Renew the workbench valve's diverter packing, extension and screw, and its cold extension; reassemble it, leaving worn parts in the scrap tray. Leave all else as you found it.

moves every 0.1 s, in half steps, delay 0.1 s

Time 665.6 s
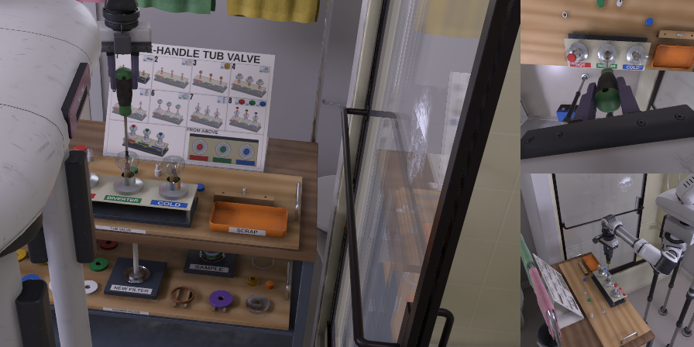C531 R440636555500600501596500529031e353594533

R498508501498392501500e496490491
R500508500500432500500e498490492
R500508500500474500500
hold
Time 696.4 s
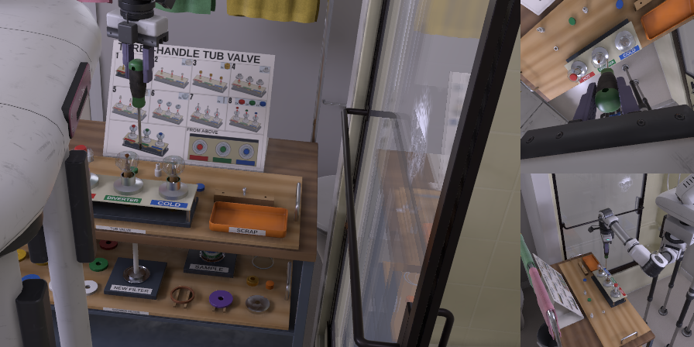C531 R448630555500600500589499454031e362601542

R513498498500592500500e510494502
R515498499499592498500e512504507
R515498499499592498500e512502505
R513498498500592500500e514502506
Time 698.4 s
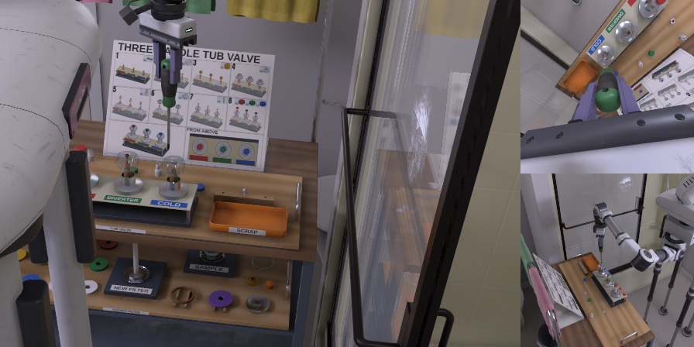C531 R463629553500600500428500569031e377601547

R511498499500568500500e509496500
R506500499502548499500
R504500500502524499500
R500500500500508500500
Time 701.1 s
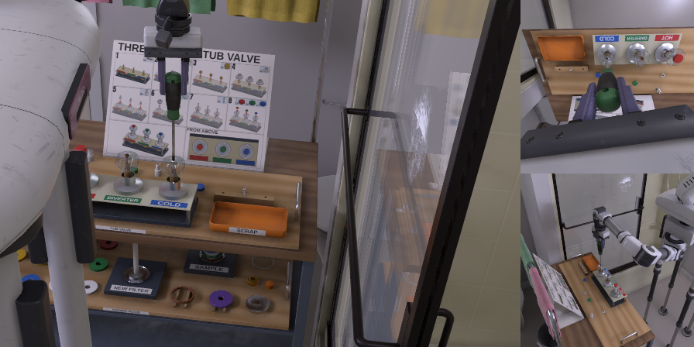C531 R465636553500600501403500477031e376595544

R501506502498384501500e499496498
R500506500500384500500e500500500
R500506500500384500500e500500500
R501506502498386501500e501504502
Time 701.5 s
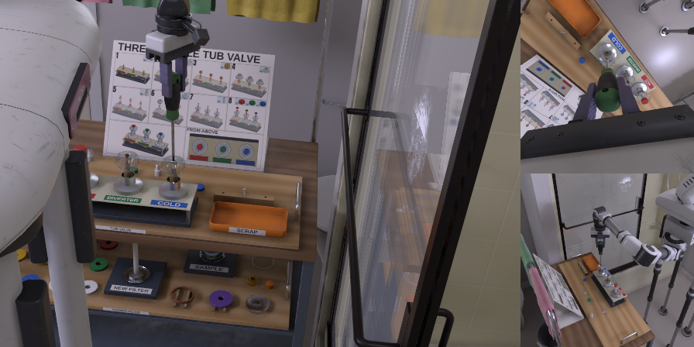C531 R465636553500600500453501412031e376595544

R501506502498386501500e502506504
R501506502500386500500e498502501
R501506502500384500500e502506504
R501506502500384500500e498502501
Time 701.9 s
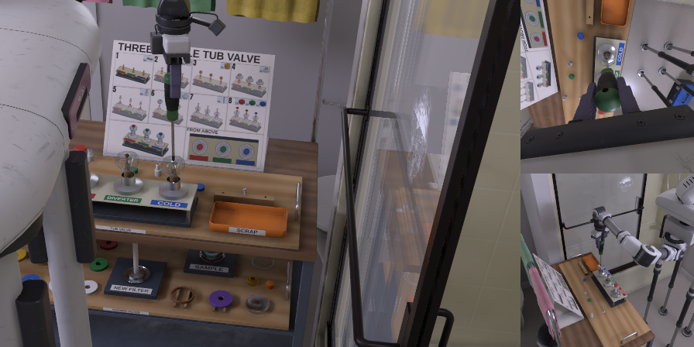C531 R465636553500600500535500406031e376595544

R499506503500386500500e499506503
R498506501500386500500e499506503
R498506501500384500500e498502501
R498506501500384500500e499498498
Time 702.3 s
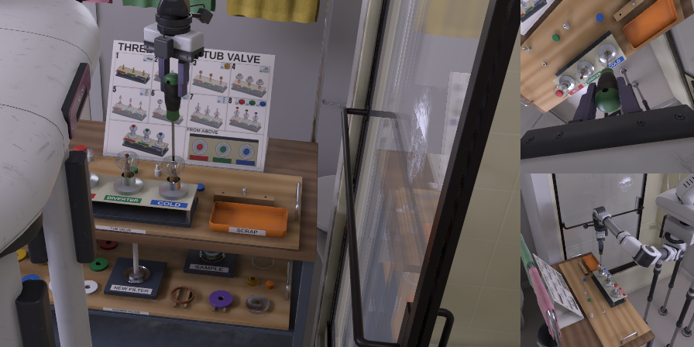C531 R465636553500600500593500464031e376596544

R498506501498386501500e499498498
R500506500498386501500e501504502
R500506500499392503500e500500500
R500506500500432500500
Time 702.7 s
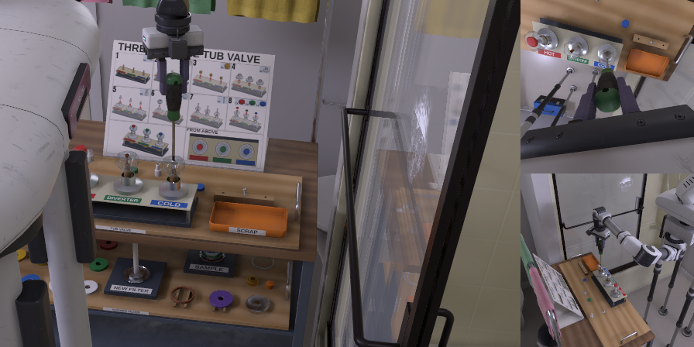C531 R465636553501600500589499546031e376595544

R500506500500474500500
hold
hold
R500494500498504501500
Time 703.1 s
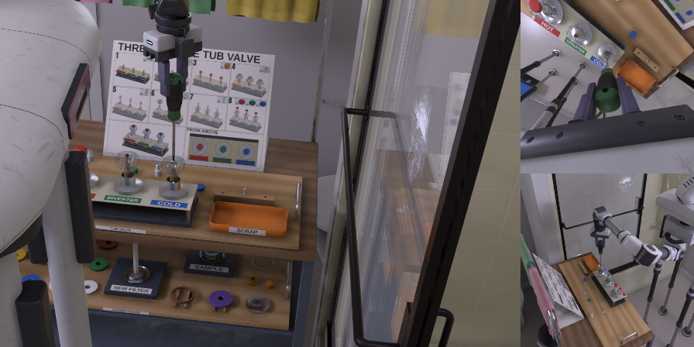C531 R465636553500600500571499571031e376594543

R500486500498516501500
R500486500500554500500
R500494500499594498500
R501500502500612500500e510548524
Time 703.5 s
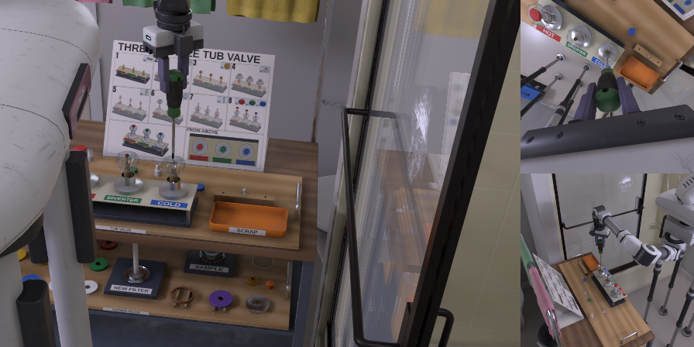C531 R465634553500600500588500548031e377597545

R503500501500616500500
R502500499500616500500e506516508
R501500497499616498500
R499500498499618498500e500498500
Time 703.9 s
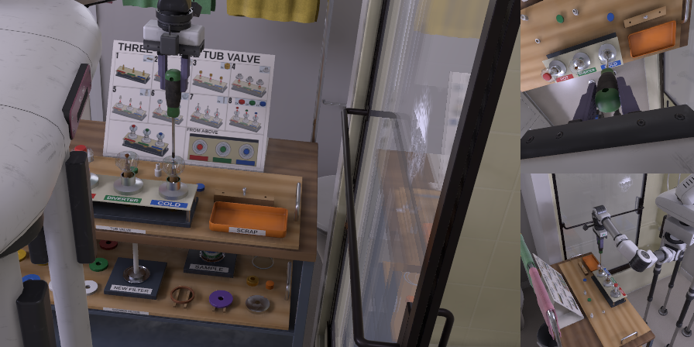C531 R465634553500600500594500465031e379604548

R500502500500618500500e499494498
R499500498500616500500e501492497
R501500497500616500500e501504502
R499500498499618498500e500500500
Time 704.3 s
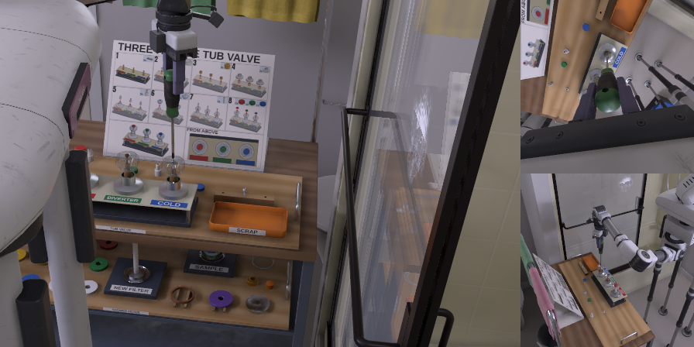C531 R465634553500600500543500410031e379603548

R499500498497618499500e498494496
R499500498500616500500e500500500
R500500500500616500500e500500500
R500502500500618500500e501504502
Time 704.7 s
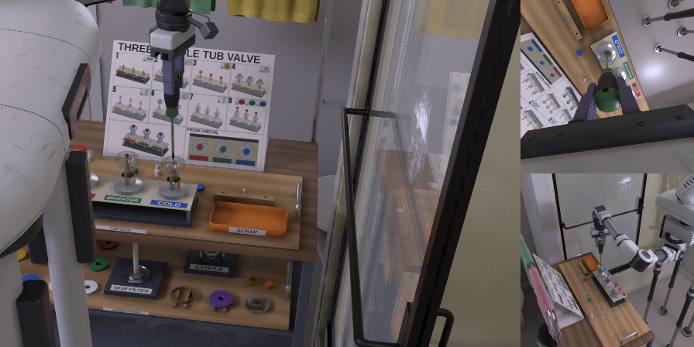C531 R465634553500600500449500414031e378603548

R498502501500618500500e496496497
R497500499500618500500e498504501
R497498499500616500500e497498499
R500500500498616501500e498502501
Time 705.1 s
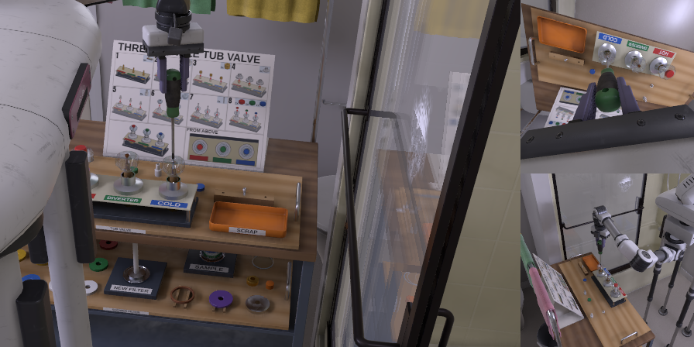C531 R465634553500600500401500484031e378603548

R500500500498616501500e499496498
R500502500499618498500e501504502
R498500501499610498500e495498498
R498500501500568500500
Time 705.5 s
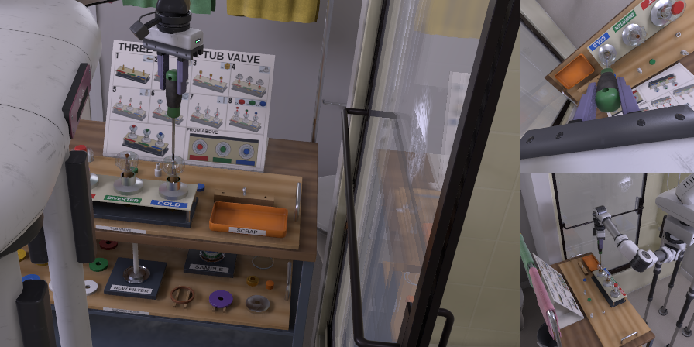C531 R465635553500600500417500556031e378603548

R501502502500524500500
R500506500
R500510500500496500500
R500508500500484500500
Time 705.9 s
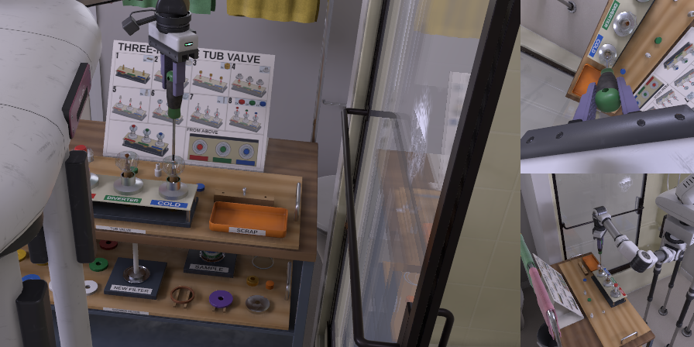C531 R465635553500600500438500579031e378603548

R500506500498466501500
R500508500498434501500
R500508500499402503500e494474487
R502508499501386502500e495468485
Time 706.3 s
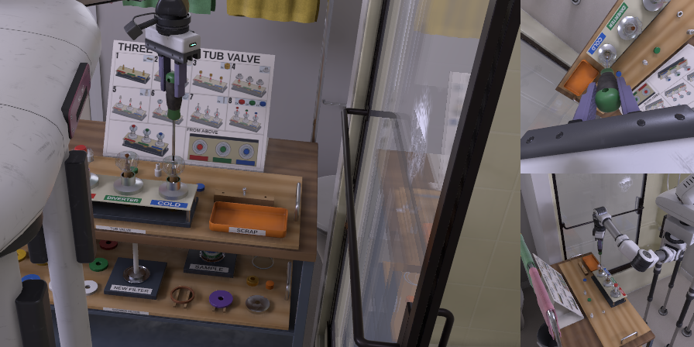C531 R465636553501600500420500559031e377601547

R502508499499384503500
R502508499498384501500e498486492
R500508500500384500500e499498498
R500508500498384501500e501504502
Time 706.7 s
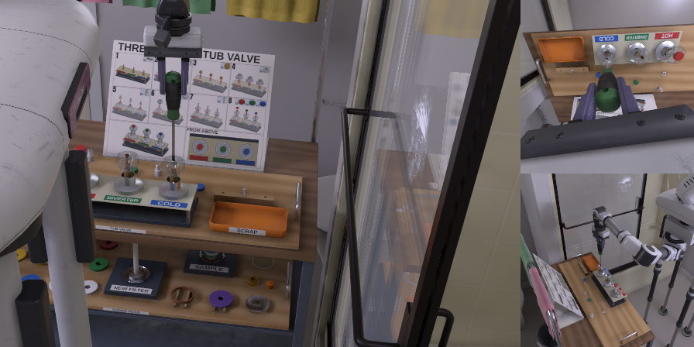C531 R465636553500600500402500480031e376595544

R501508502498384501500e502506504
R501508502498384501500e501502502
R501508502498384501500e502506504
R500508500500384500500e500502500
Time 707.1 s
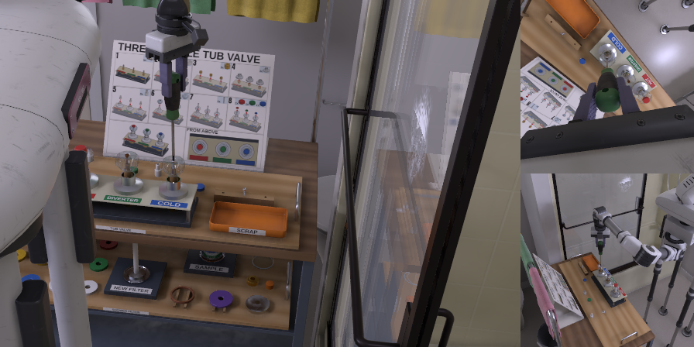C531 R465636553500600500451500413031e376595544

R500508500500384500500e501506502
R501508502498382501500e500508504
R501508502498382501500e502504504
R501508502498384501500e500506504
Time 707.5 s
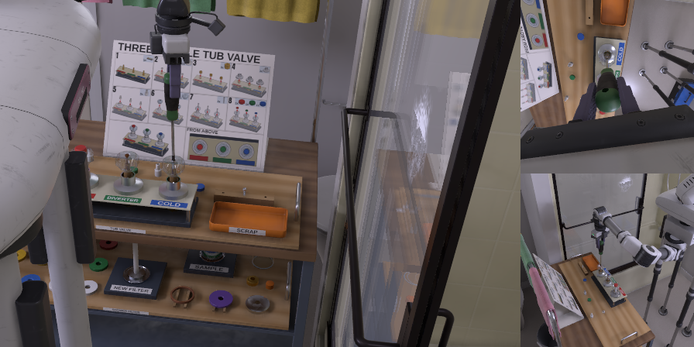C531 R465636553500600500533500406031e376595544

R498508501500384500500e498502501
R498508501500384500500e499508503
R498508501498384501500e498496496
R501508502498384501500e500500500
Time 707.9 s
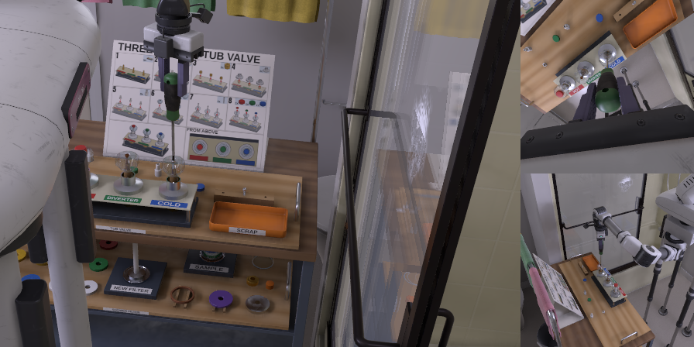C531 R465636553501600500596500473031e376595543

R500508500499384503500e500500500
R500508500501384502500e499504503
R498508501500390500500e497508504
R498508501498430501500e496506502
